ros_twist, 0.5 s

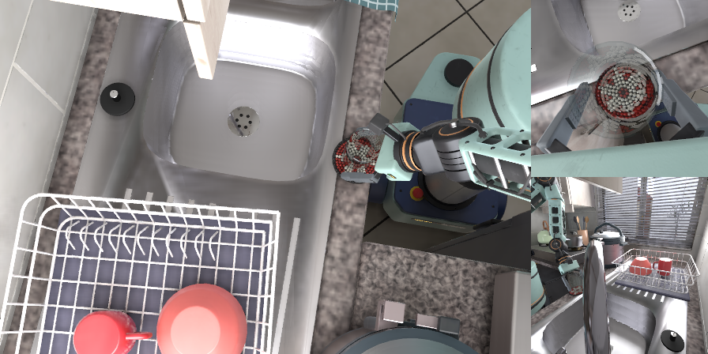R 190 -391 38, -10 -58 -81, -98 18 0, 80. Camera 489 -505 988, -23 -4 -97, -17 98 0

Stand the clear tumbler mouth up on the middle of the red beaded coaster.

twist: {linear: {x: 0.001, y: 0.009, z: 0.035}, angular: {x: 0.03, y: 0.00, z: 0.00}}
gripper: {position: 0.080}
